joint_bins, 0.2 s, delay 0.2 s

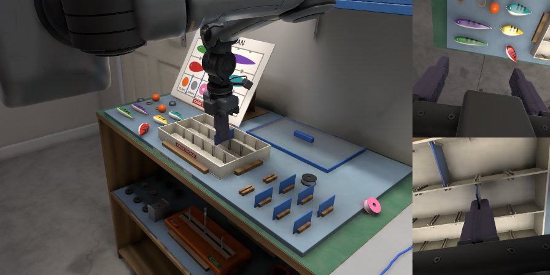R joints 95 14 -113 103 -67 -5 -3, 432 -37 82, 9 0 -100, 2 -100 0, 1. L joints -22 126 24 123 -69 26 143, 389 367 289, 0 0 -100, 0 -100 0, 94. Torso joints 558. Base. Camera -153 -692 510, 56 70 -45, 78 -62 1

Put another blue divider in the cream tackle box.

124 127 126 120 129 132 122 1 128 128 128 128 128 128 128 255 128 128 128 128
